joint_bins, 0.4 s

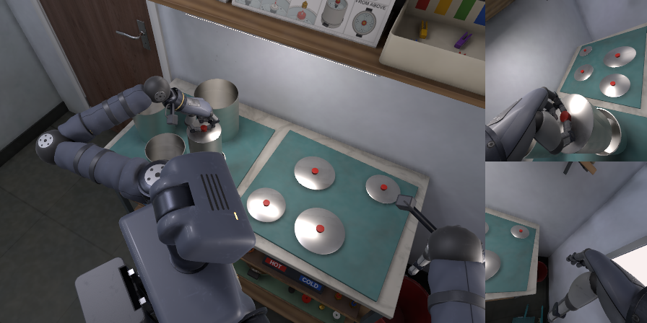R joints -12 137 33 114 110 -57 50, 487 -235 436, 0 0 -100, 100 0 0, 96, tips 15 -12 123, 21 106 124, 4 106 125, -13 107 122, -28 104 102. L joints 93 130 -76 135 106 -64 -9, 281 442 290, 5 0 -100, -97 23 -5, 7, tips 18 -32 106, 18 -62 108, 7 -45 63, -10 -43 56, -22 -42 51. Torso joints 730. Base. Camera 8 -252 1113, 31 51 -80, 86 -51 1

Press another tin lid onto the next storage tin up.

127 128 127 129 127 129 129 255 128 128 128 128 128 128 128 128 128 128 128 128 128 128 128 134 134 116 138 124 131 123 0 128 128 128 128 128 128 128 128 128 128 128 128 128 128 128 130 128 128 128
